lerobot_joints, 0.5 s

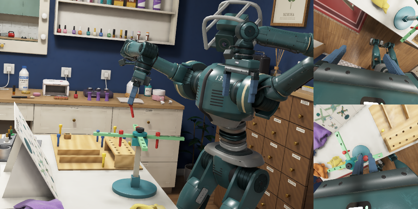R joints 113 27 -93 104 -84 90 -71, 457 -67 318, 27 -2 -96, -52 -84 -13, 15. L joints 13 128 13 114 -45 96 -153, 297 349 418, 0 0 -100, 0 -100 0, 110. Torso joints 411. Base. Camera 1264 1336 603, -54 -82 -17, -84 54 10
{"right_j1.pos": 113.2, "right_j2.pos": 26.7, "right_j3.pos": -92.9, "right_j4.pos": 103.5, "right_j5.pos": -83.8, "right_j6.pos": 90.0, "right_j7.pos": -70.9, "right_grip.pos": 14, "left_j1.pos": 12.8, "left_j2.pos": 128.3, "left_j3.pos": 12.7, "left_j4.pos": 114.3, "left_j5.pos": -44.6, "left_j6.pos": 95.8, "left_j7.pos": -153.3, "left_grip.pos": 100, "t1.pos": 411.3, "forward.pos": 0.0, "left.pos": 0.0, "turn_left.pos": 0.0}

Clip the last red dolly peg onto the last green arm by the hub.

{"right_j1.pos": 113.9, "right_j2.pos": 4.8, "right_j3.pos": -92.2, "right_j4.pos": 87.0, "right_j5.pos": -92.2, "right_j6.pos": 85.0, "right_j7.pos": -93.7, "right_grip.pos": 0, "left_j1.pos": 12.8, "left_j2.pos": 128.3, "left_j3.pos": 12.7, "left_j4.pos": 114.2, "left_j5.pos": -44.5, "left_j6.pos": 95.9, "left_j7.pos": -153.3, "left_grip.pos": 100, "t1.pos": 410.7, "forward.pos": 0.0, "left.pos": 0.0, "turn_left.pos": 0.0}
